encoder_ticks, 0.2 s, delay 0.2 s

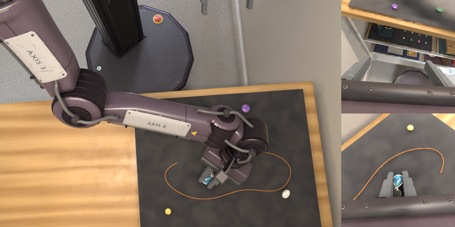R joints 35 12 -56 64 10 -98 -72, 559 -183 31, 14 -60 -78, -97 -23 0, 17. L joints -64 8 11 141 -38 -29 -169, 257 150 108, 55 -40 -73, -53 -85 8, 110. Torso joints 829. Base. Camera 433 -218 840, -9 10 -99, 67 74 2
2443,2179,1414,2773,2161,937,1231,17,1321,2143,2173,3654,1613,1715,126,110,829,0,0,2048

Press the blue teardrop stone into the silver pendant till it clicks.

2440,2187,1419,2794,2159,927,1228,0,1317,2143,2174,3656,1614,1717,124,110,829,0,0,2048
